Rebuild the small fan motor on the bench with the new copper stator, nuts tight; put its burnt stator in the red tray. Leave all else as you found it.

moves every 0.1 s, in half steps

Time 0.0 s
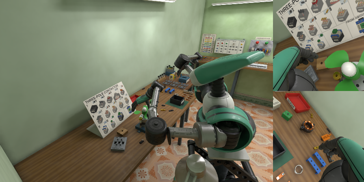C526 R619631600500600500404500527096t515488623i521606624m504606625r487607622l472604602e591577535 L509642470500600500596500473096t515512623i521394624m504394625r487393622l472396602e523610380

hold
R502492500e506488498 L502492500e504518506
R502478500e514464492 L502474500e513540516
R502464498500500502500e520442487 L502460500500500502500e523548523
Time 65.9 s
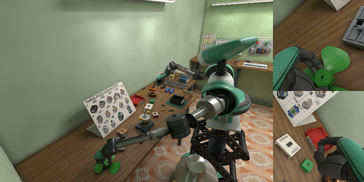C526 R555641562500600500401500512000t533578594i529610621m505540564r490537558l478537555e650628591 L455685399507600499581494441032t514479624i524431626m506434625r490457555l478458551e549609387

Lt500501500i500500499m500501500
Li500499499m500499500
Lt500501500i500498500m500498500
Lt500502500i500498500m500497500
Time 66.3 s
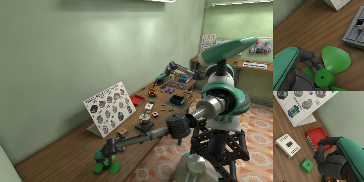C526 R555641562500600500401500512000t533578594i529610621m505540564r490537558l478537555e650628591 L455685399507600499581494441035t514481625i524430625m506432625r490457555l478458551e549609387

Lt500503500i500497500m500497500
Lt501507500i500493500m500491500r500502504l500501503
L500498500t501504500
Lr500502507l501502506
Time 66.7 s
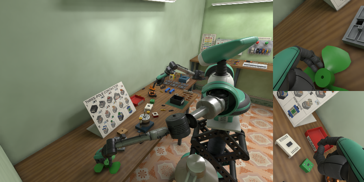C526 R555641562500600500401500512000t533578594i529610621m505540564r490537558l478537555e650628591 L455685399507600499581494441047t515486625i524424626m506424625r490458558l478459553e549609387

Lt500498500r500500504l500501503
Lr500500504l500500503
Ll500500502
L500480500t500499500r500500502
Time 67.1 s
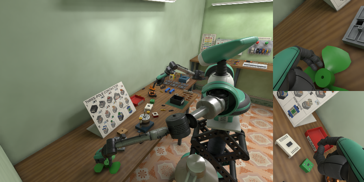C526 R555641562500600500401500512000t533578594i529610621m505540564r490537558l478537555e650628591 L455685399507600499581494441047t515484625i524422626m506423625r490459564l478460557e549609387

L502448500r500500502
L510422514500512500500l501500501
L529412537500534502500r500501501
L548420564498558502500
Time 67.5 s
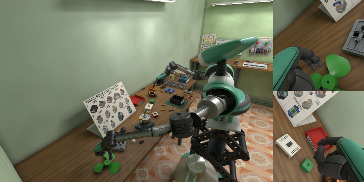C526 R555641561500600500401500512000t533578594i529610621m505540564r490537558l478537555e650628591 L458672403506600498574494433047t515484625i524422626m506423625r490459565l479460559e552603382

L563440584498578502500l500501501e506478490
L569460598498588500500e496486506
L574466604498594500500e485488519
L574466604498594500500e481488527
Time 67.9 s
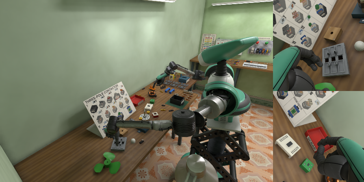C526 R555641562500600500401500512000t533578594i529610621m505540564r490537558l478537555e650628591 L471662421502600494524494403047t515484625i524422626m506423625r490460566l479461559e552599381

L574464604498594500500e475484537
L576466603498594498500
L576466603496594496500
L574466604494594496500
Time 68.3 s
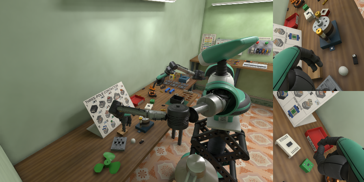C526 R555641561500600500401500512000t533578594i529610621m505540564r490537558l478537555e650628591 L486654442498600492460492409047t515484625i524422626m506423625r490460566l479461559e547596389

L574466604492594496500e465482577
L576466605492594496500e467474587
L576466603492592494500
L574466604490592494500
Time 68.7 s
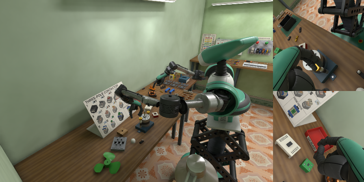C526 R555641562500600500401500512000t533578594i529610621m505540564r490537558l478537555e650628591 L500647463493599489412489454047t515484625i524422626m506423625r490460566l479461559e541592406

L574472602488592494500
L574486602488592494500e492488616
L571510600488588492500e500492624
L563530588488578494500e510492614
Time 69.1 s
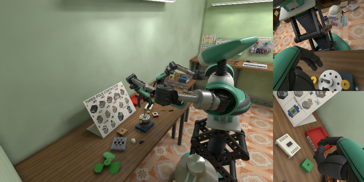C526 R555641562500600500401500512000t533578594i529610621m505540564r490537558l478537555e650628591 L515644484490599487402492519047t515484625i524422626m506423625r490460566l479461559e538589430

L548540566490560494500e515496592
L529532539494536496500e512498560
L513518516498516498500e507498526
hold
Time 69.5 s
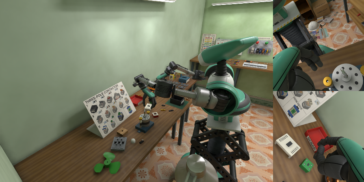C526 R555641562500600500401500512000t533578594i529610621m505540564r490537558l478537555e649628591 L522651494488598485412497548047t515484625i524422626m506423625r490460566l479461559e541589444

hold
L500498500
L502508500t500495500i500506500m500505500
L506528498
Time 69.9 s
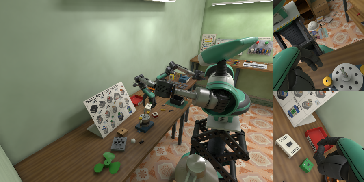C526 R555641562500600500401500512000t533578594i529610621m505540564r490537558l478537555e649628591 L522651494488598485412497548045t515483625i524424626m506424625r490460566l479461559e541589444

L506542496500498500500t500495500i500506500m500505500
L504546496t500495500i500504500m500504500
L500540500t500498500m500501500
L500532500t501492498i499505499m500504499r500500499l500500499
